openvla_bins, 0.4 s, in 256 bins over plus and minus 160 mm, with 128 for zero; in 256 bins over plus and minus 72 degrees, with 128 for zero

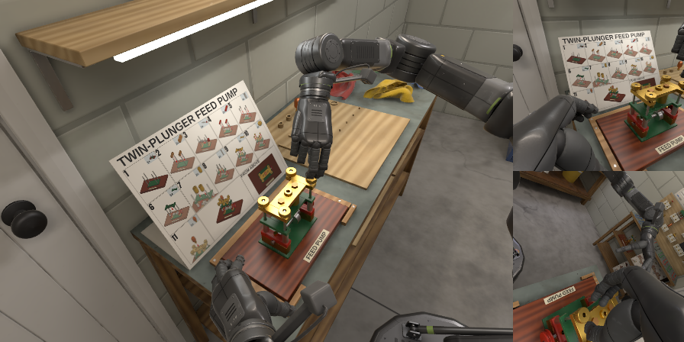R 119 -11 626, -6 75 65, -6 65 -76, 29, tips 15 25 124, 24 69 125, 6 69 125, -10 40 66, -22 39 59. L 10 188 484, 36 22 91, 74 52 -42, 96, tips 15 12 123, 21 -106 124, 4 -106 125, -13 -107 122, -28 -104 102. Base. Camera 610, -8 -75 -65

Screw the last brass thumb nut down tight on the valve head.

127 131 130 129 122 110 86 128 128 128 128 128 128 128 128 128 128 128 128 128 128 128 128 128 128 128 128 128 255 128 128 128 128 128 128 128 128 128 128 128 128 128 128 128 128 128 128
